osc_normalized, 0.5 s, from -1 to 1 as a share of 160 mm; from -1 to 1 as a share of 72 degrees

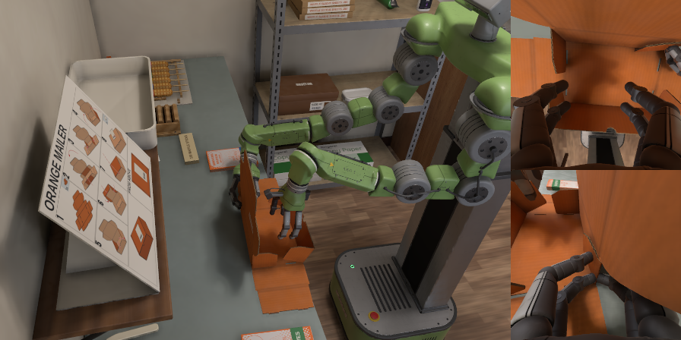R 673 -39 822, 27 83 -50, 96 -23 14, 2, tips 18 -10 143, 18 8 143, -18 7 143, -18 -7 142. L 575 114 883, 20 1 -98, 3 -100 0, 82, tips 18 50 146, 18 -48 147, -18 -48 147, -18 49 147. Base. Camera 855 990 1889, -16 -74 -66, -98 19 3

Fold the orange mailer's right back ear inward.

[-0.052, -0.008, 0.001, 0.003, 0.004, -0.008, 1.00, 0.000, -0.009, 0.002, 0.000, 0.016, 0.013, 0.000, 0.005, 0.006, 0.000, -0.018, 0.013, 0.011, 0.357, -0.005, -0.001, 0.002, -0.002, -0.06, 0.007, -0.036, 0.003, 0.000, 0.042, 0.000, 0.000, 0.042, 0.001, 0.000, -0.047, 0.001, 0.000, 0.000, 0.000]
